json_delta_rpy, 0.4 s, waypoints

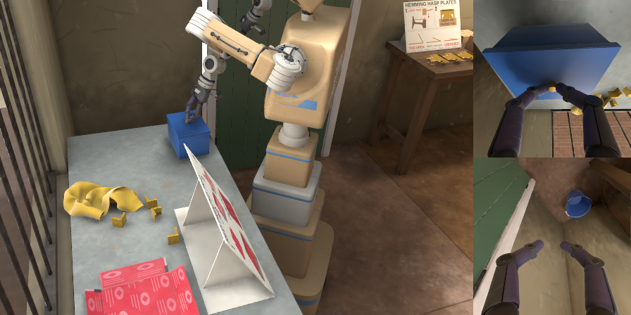R 396 -396 240, 48 0 -88, 4 100 2, 26, tips 0 -22 146, 0 21 147. L 394 156 138, 33 29 -90, -66 75 0, 9, tips 0 13 145, 0 -12 146. Base. Camera -209 1472 1018, 23 -77 -59, -95 -32 5

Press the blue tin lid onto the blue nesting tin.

{"right": {"position": {"x": 0.4, "y": 0.4, "z": -0.2}, "rotation": {"roll": -0.1, "pitch": 0.1, "yaw": 0.4}, "grip": 0.20, "thumb": {"thumb_x": 0.0, "thumb_y": 0.3, "thumb_z": -0.4}, "index": {"index_x": 0.0, "index_y": -0.1, "index_z": 0.0}}, "left": {"position": {"x": 0.0, "y": 0.0, "z": 4.0}, "rotation": {"roll": 0.2, "pitch": -0.9, "yaw": -0.1}, "grip": 0.00, "thumb": {"thumb_x": 0.0, "thumb_y": -22.4, "thumb_z": -11.7}, "index": {"index_x": 0.0, "index_y": 32.0, "index_z": -18.8}}, "base": {"forward": 0.5, "left": 0.2, "turn_left": 0.0}}
